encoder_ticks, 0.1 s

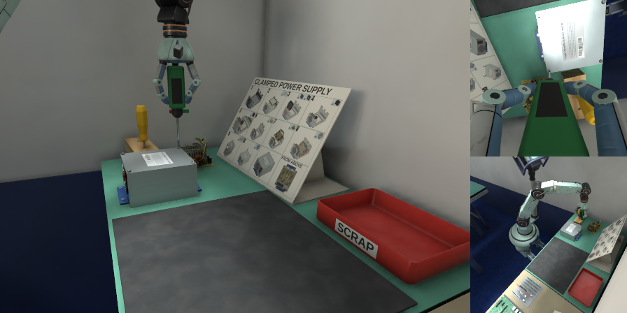R joints -36 17 73 -8 80 -103, 440 288 222, -1 -2 -100, -77 64 0, 40, tips 0 -27 146, 27 16 146, -22 14 146. Torso joints 93. Base. Camera 247 -522 330, 39 87 -31, 91 -41 1
1637,2246,2882,1958,2960,873,40,0,-27,146,27,16,146,-22,14,146,93,0,0,2048

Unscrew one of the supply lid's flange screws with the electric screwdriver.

1638,2249,2888,1958,2951,874,26,1,3,131,-9,-9,120,10,-5,125,93,0,0,2048
